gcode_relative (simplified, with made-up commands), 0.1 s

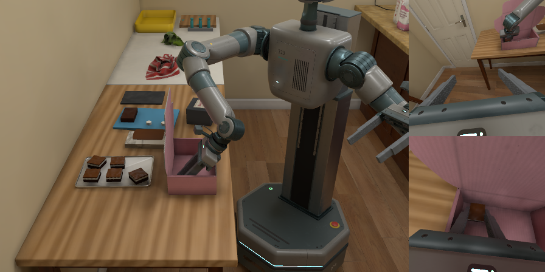R 721 1 844, 46 -44 -77, -69 -72 0, 44. L 410 475 1048, 80 -32 -50, -45 -88 -15, 128. Base. Camera 1470 913 1708, -59 -63 -51, -73 69 -1

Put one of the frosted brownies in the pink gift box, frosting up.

T1 G91 G1 X0.0 Y-0.4 Z-0.3 A0.0 B0.0 C0.0 S56.2
